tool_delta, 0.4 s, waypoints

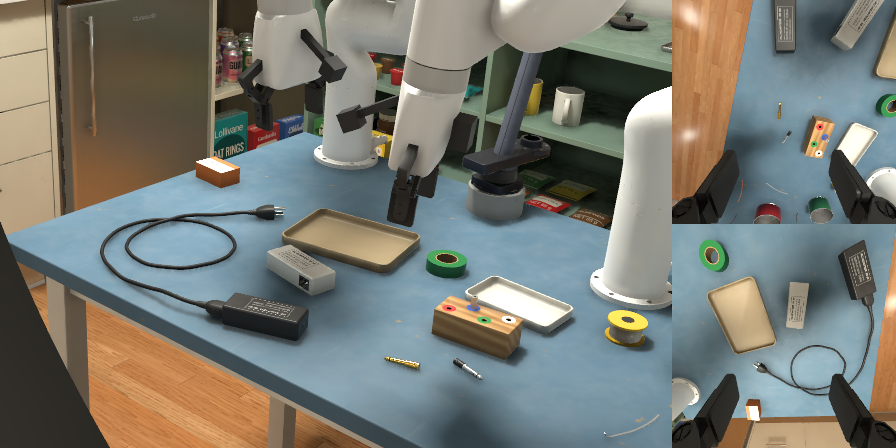R -36 463 1425, 9 100 1, -71 7 -70, 89. L 125 477 1158, -7 100 3, 33 -1 94, 89. Camera 1483, 3 41 91, 100 -7 0

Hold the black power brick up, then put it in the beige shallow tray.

R505536522505503576500 L547501534497507393500
